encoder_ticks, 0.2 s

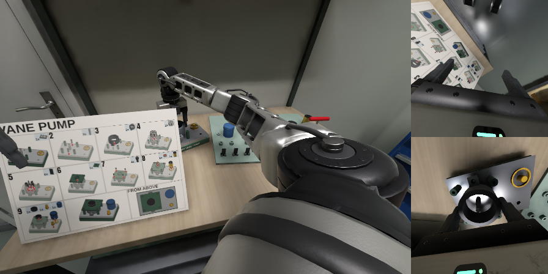R joints 73 49 -56 63 -110 102 30, 533 -417 97, 0 0 -100, -37 -93 0, 84. L joints 108 18 -76 90 -72 109 -103, 402 39 288, 0 0 -100, 0 100 0, 110. Torso joints 429. Base. Head -52 36. Camera 94 -69 438, 50 -64 -59, -79 -62 0
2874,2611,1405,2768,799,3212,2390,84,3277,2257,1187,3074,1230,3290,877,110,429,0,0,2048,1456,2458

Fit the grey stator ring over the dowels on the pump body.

2874,2612,1406,2771,800,3214,2392,74,3276,2259,1188,3076,1231,3290,878,110,429,0,0,2048,1457,2458
